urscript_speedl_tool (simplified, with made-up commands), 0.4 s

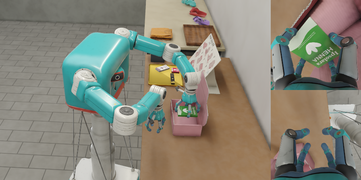R 124 1024 1164, 1 100 -1, -46 1 89, 44, tips 0 -29 124, 29 0 123, 0 29 123, -29 0 124. L 316 1047 1338, 0 100 -1, 2 1 100, 79, tips 0 47 125, 60 0 123, 0 -46 123, -56 0 123. Base. Camera 1174, 1 56 83, 100 -2 0

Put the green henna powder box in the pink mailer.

right: speedl(in_tool([0.000, 0.000, 0.000, 0.00, 0.00, 0.00]), a=5)
right: rq_move(166)
right: set_thumb([0.000, 0.000, 0.000])
right: set_index([0.000, 0.000, 0.000])
right: set_middle([0.000, 0.000, 0.000])
right: set_ring([0.000, 0.000, 0.000])
left: speedl(in_tool([-0.001, -0.001, 0.172, 0.00, 0.00, 0.00]), a=5)
left: rq_move(125)
left: set_thumb([0.000, 0.000, 0.000])
left: set_index([0.000, 0.000, 0.000])
left: set_middle([0.000, 0.000, 0.000])
left: set_ring([0.000, 0.000, 0.000])
set_base([0.000, 0.000, 0.000])
